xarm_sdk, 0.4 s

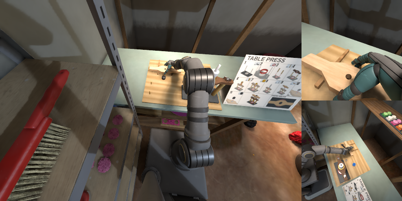R 638 129 837, 0 53 -85, 100 1 0, 81, tips 13 -9 104, 18 87 105, 3 88 105. Base. Camera 7 167 1393, 51 6 -86, 12 -99 0
arm.set_servo_cartesian([638.3, 128.7, 837.2, 179.7, -32.2, 90.6])
arm.set_gripper_position(850)
arm.move_thumb(12.6, -9.0, 103.7)
arm.move_index(17.6, 87.4, 104.7)
arm.move_middle(3.2, 87.6, 105.4)
base.move(0.0, 0.0, 0.0)

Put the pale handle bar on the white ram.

arm.set_servo_cartesian([638.0, 128.5, 837.6, 179.7, -32.2, 90.6])
arm.set_gripper_position(742)
arm.move_thumb(12.8, -2.2, 104.3)
arm.move_index(17.6, 77.9, 105.6)
arm.move_middle(3.3, 79.1, 105.4)
base.move(-0.1, 0.1, 0.0)
